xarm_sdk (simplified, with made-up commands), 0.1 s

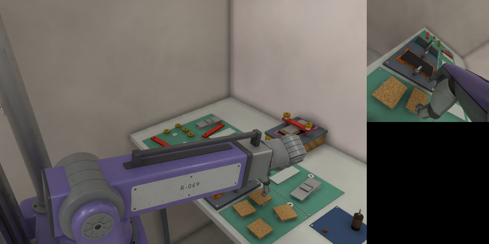R 542 180 53, -1 0 -100, -10 99 0, 36, tips 15 10 122, 15 86 123, 6 36 87, -8 31 78, -18 32 70. Base. Camera 96 -514 766, 26 83 -50, 94 -34 -7
arm.set_servo_cartesian([541.7, 179.7, 52.8, -179.8, -0.4, -174.2])
arm.set_gripper_position(330)
arm.move_thumb(15.2, 9.9, 122.2)
arm.move_index(15.5, 85.6, 122.8)
arm.move_middle(6.0, 36.4, 86.8)
arm.move_ring(-8.3, 31.0, 78.2)
arm.move_little(-18.4, 32.4, 70.3)
base.move(0.0, 0.0, 0.0)

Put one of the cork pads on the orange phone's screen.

arm.set_gripper_position(344)
arm.move_thumb(15.2, 9.1, 122.1)
arm.move_index(15.4, 86.5, 122.3)
arm.move_middle(5.9, 36.7, 86.5)
arm.move_ring(-8.2, 31.0, 78.0)
arm.move_little(-18.0, 32.8, 70.5)
